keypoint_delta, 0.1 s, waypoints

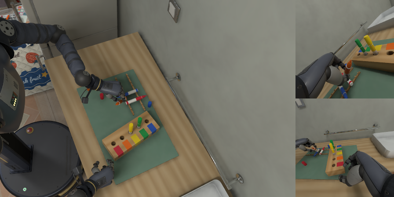R -91 1143 283, -15 71 69, 98 0 21, 16, tips 15 25 125, 15 69 126, 6 43 74, -10 40 66, -22 39 59. L -29 1178 600, 41 91 -6, -91 41 7, 5, tips 15 -32 124, 16 -59 126, 7 -45 63, -10 -42 57, -22 -41 51. Base. Camera 1302, 8 88 46, 100 -9 0

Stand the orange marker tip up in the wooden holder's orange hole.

R500500500495500499504500501t500501500i500499500m500500500r500500500l500500500 L500493434517476428504486451t501486496i502515495m500500500r500499499l500500499 B500500500
